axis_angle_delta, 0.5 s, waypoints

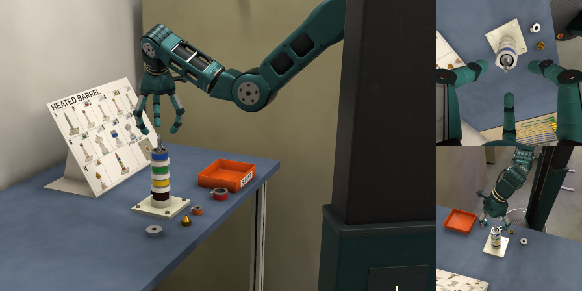R 387 424 238, -1 0 -100, -100 -6 1, 66, tips 0 -44 153, 35 20 152, -35 20 152. Base. Camera -1011 436 652, 94 -11 -32, -12 -99 0

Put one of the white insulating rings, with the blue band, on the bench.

position: 0.7 -0.1 -9.6; rotation: -0.04 -0.47 -0.88 0.9; gripper: 6.4; thumb: 0.0 0.3 0.0; index: 0.0 0.0 0.0; middle: 0.0 0.0 0.0
base: 0.0 0.0 0.0
